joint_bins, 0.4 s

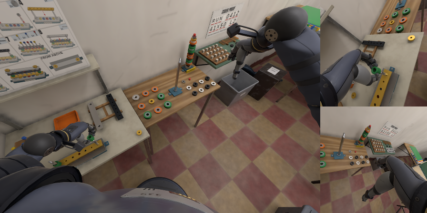R joints 66 38 -46 103 -133 97 -136, 600 -197 1188, 0 0 -100, 100 0 0, 96, tips 15 -12 123, 21 106 124, 4 106 125, -13 107 122, -28 104 102. L joints -58 44 29 137 32 -49 25, 287 379 943, 0 0 -100, -100 -5 0, 19, tips 15 -30 124, 24 -63 125, 7 -63 125, -10 -43 56, -22 -42 51. Torso joints 821. Base. Camera 121 13 1521, 57 10 -82, 18 -98 0

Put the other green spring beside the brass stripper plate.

128 128 128 128 128 128 128 255 128 128 128 128 128 128 128 128 128 128 128 128 128 128 128 139 114 118 124 120 126 115 9 128 128 128 128 128 128 128 128 128 128 128 128 128 128 128 127 128 128 128
